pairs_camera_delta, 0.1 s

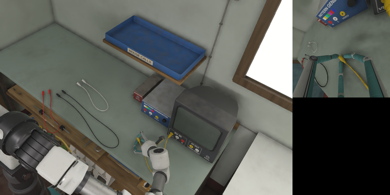R -38 230 1498, -34 -14 93, 17 96 20, 20, tips 0 -17 200, 14 7 199, -15 7 199. Base. Camera 1283, 8 -66 -74

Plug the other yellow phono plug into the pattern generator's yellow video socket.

position x=-1 y=+4 z=+5 rotation rx=+0.0 ry=+0.0 rz=+0.0 grip=+2 thumb thumb_x=+0 thumb_y=+0 thumb_z=+0 index index_x=+0 index_y=+2 index_z=+1 middle middle_x=+0 middle_y=+2 middle_z=+0 | base forward=+0 left=+0 turn_left=+0.0
